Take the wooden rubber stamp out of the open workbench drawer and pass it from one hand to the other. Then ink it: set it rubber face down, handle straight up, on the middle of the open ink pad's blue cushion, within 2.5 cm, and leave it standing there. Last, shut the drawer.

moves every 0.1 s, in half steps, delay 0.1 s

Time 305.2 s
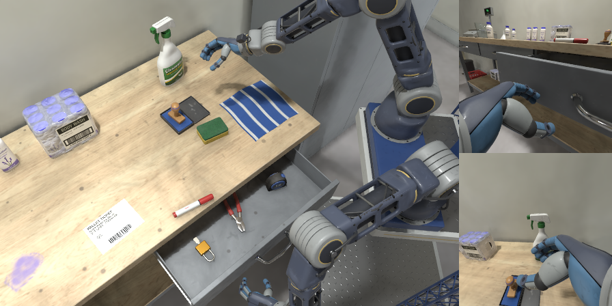C557 R489711470430559459451503587045t512510604i517568605m504568605r490569602e591630444 L527803327491559580600507506050t512492604i520430605m506429605r492466555e555709326

hold
L500498500
L499498503
L490498513
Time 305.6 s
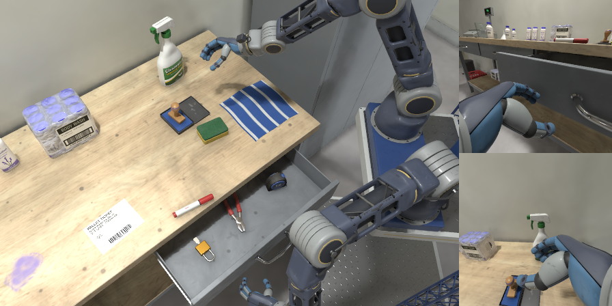C557 R489711470430559459451503587045t512510604i517568605m504568605r490569602e591630444 L527803327491559580600507506050t512492604i520430605m506429605r492466555e555708327

L478498526502500499500
L471498535
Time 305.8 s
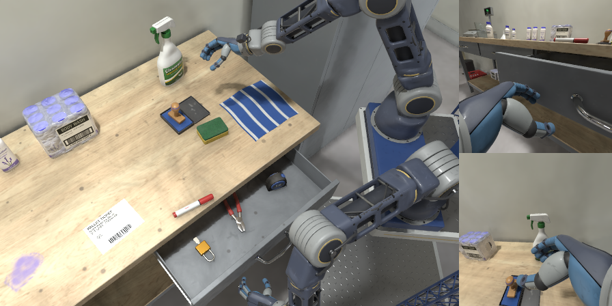C557 R489711470430559459451503587045t512510604i517568605m504568605r490569602e591630444 L526803328491559580600507506050t512492604i520430605m506429605r492466555e555708327

L465496542
L453498561500500500500
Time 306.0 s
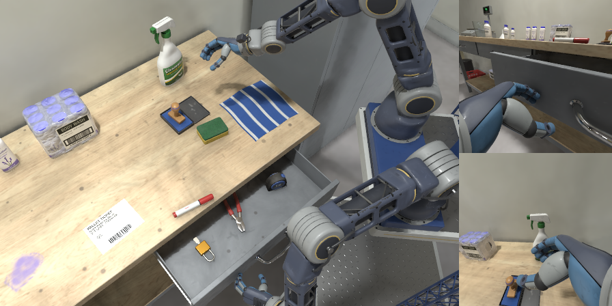C557 R489711470430559459451503587045t512510604i517568605m504568605r490569602e591630444 L523803331491559580600506506049t512492604i519433605m506429605r492466555e554708329

L441500579i502493501e475494557
L436500588i502491501
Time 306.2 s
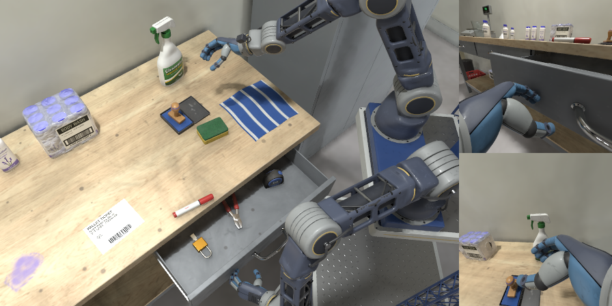C557 R489711470430559459451503587045t512510604i517568605m504568605r490569602e591630444 L518803335491559580600506507047t512492604i518436605m506429605r492466555e552707332

L433498586i502491500
L432496585i502491500
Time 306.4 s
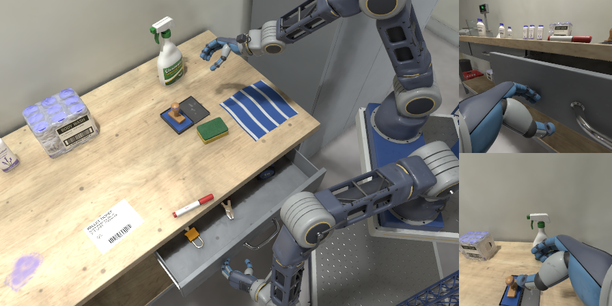C557 R489712470430559459451504587045t512510604i517568605m504568605r490569602e591631444 L512803344491559580600506506048t512492604i519434605m506429605r492466555e550706339

L432498585i502491500
L432496585i503490500
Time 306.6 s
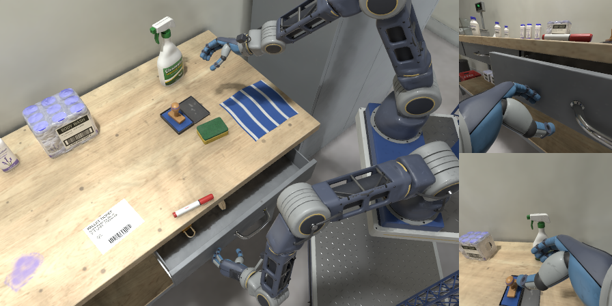C557 R489711470430559459451503587045t512510604i517568605m504568605r490569602e591631444 L504803352491559580600506506048t512492604i519433605m506429605r492466555e548706344

L434496584i503489500
L440496573
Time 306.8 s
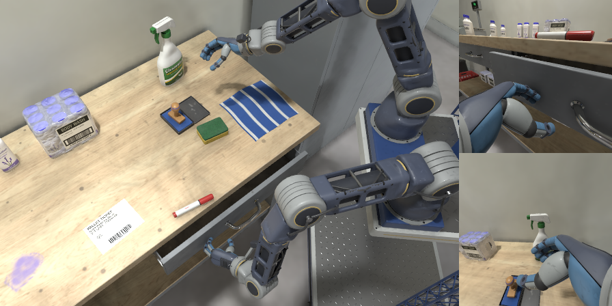C557 R489711470430559459451503587045t512510604i517568605m504568605r490569602e591631444 L497803361492559580600506506049t512492604i520433605m506429605r492466555e547706349

L451496562i502489500e492508544
L461498550
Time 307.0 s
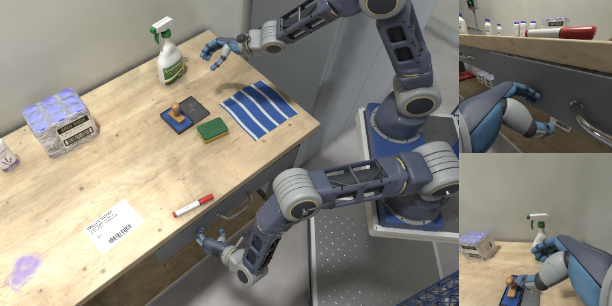C557 R489711470430559459451503587045t512510604i517568605m504568605r490569602e591631444 L491803369492559580600506506050t512492604i521430605m506429605r492466555e546706354

L470498538i501493499
L481496523i500495499
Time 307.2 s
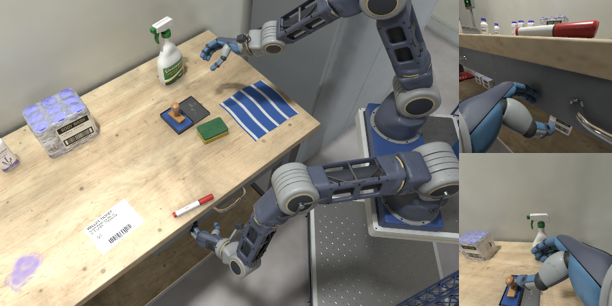C557 R489712470431559459451504587045t512510604i517568605m504568605r490569602e592631444 L487803374492559580600506506052t512492604i521427606m506429605r492466555e545707358

hold
Li499505500
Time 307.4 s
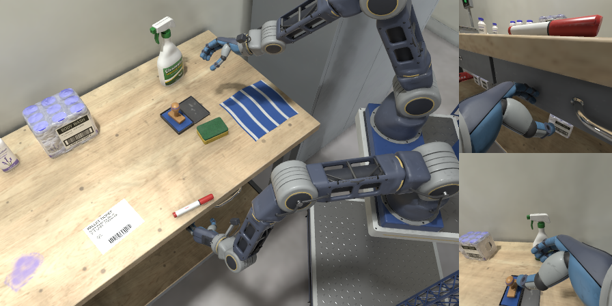C557 R489711470430559459451504587045t512510604i517568605m504568605r490569602e592631444 L484803377492559580600506506054t512492604i522422605m506429605r492466555e545708359

Li499507500
L503498497t500507500i499499500m500493500
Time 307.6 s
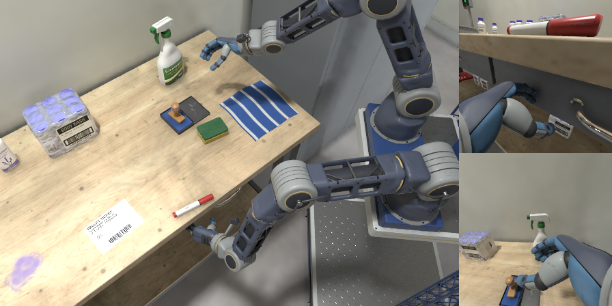C557 R489711470430559459451503587045t512510604i517568605m504568605r490569602e592631445 L484803377492559580600506506054t512492604i521423605m506429605r492466555e545707359

L512498487t500512500i499491500m500488500
L526496473
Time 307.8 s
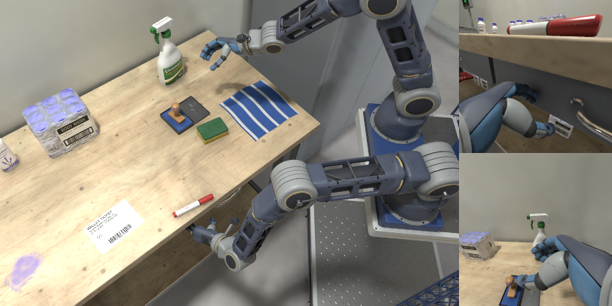C557 R489711470430559459451504587045t512510604i517568605m504568605r490569602e592631445 L484803377492559580600506506054t512494605i520427605m506428605r492466555e545707359

L540494454
L552494441
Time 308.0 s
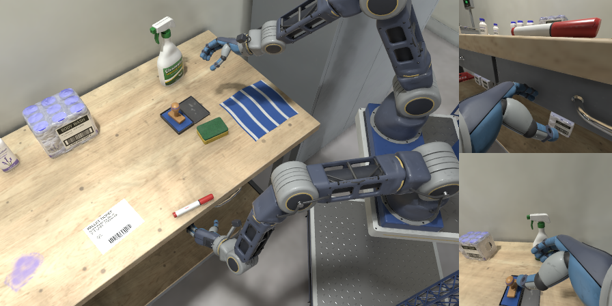C557 R489711470430559459451504587045t512510604i517568605m504568605r490569602e592631444 L486803374491559580600506506071t512502605i520419605m506419606r492466555e545707358

L559496432
L558494434
